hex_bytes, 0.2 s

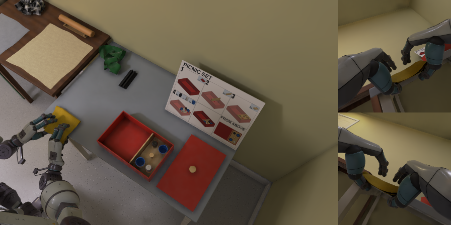R -511 1285 525, 21 37 90, 9 -93 36, 61, tips 22 16 153, 30 97 154, 6 99 155. L -580 1283 568, 75 38 54, -31 92 -23, 57, tips 22 -18 153, 30 -96 154, 6 -96 155. Base. Camera 1287, 1 90 45, 100 -1 0

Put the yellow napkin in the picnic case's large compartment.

8257FE7948008008008BA80081D8008007E28008007DA80181B80B7A380080080095E8017E4800800826800800827800800800800
